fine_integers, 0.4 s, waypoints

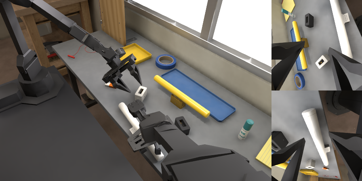R 280 -51 55, 20 23 -95, -98 11 -17, 56. L 351 140 144, 38 -55 -74, -61 45 -65, 56. Camera 0 -352 677, 43 60 -68, 80 -60 -1
28027,-5100,5480,-19139,20975,513,5588,35075,14028,14396,-11610,25661,-10701,5610

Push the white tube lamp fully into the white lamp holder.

28160,-4897,5447,-19036,20860,529,4188,35091,14031,14394,-11614,25664,-10697,5561
